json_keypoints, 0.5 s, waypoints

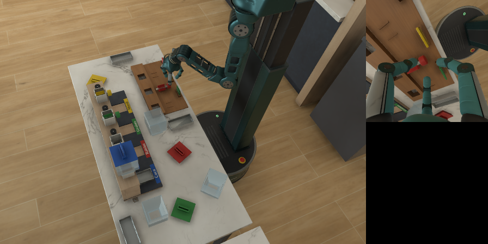R 308 -182 81, 0 0 -100, -51 86 0, 48, tips 0 -32 152, 28 16 152, -28 16 152. Base. Camera 747 850 1347, -26 -49 -83, -92 38 6
{"arm": {"points": [307.5, -181.9, 200.9, 325.1, -211.6, 81.0, 290.2, -152.9, 80.8], "thumb": [0.0, -32.4, 152.1], "index": [28.1, 16.2, 152.3], "middle": [-28.2, 16.3, 152.2]}, "base": [0.0, 0.0, 0.000]}

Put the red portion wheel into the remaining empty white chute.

{"arm": {"points": [309.0, -183.0, 147.0, 326.5, -211.9, 26.9, 291.6, -153.0, 27.1], "thumb": [0.0, -32.0, 151.9], "index": [28.2, 16.1, 152.2], "middle": [-28.1, 16.7, 152.1]}, "base": [-0.2, 0.0, 0.000]}
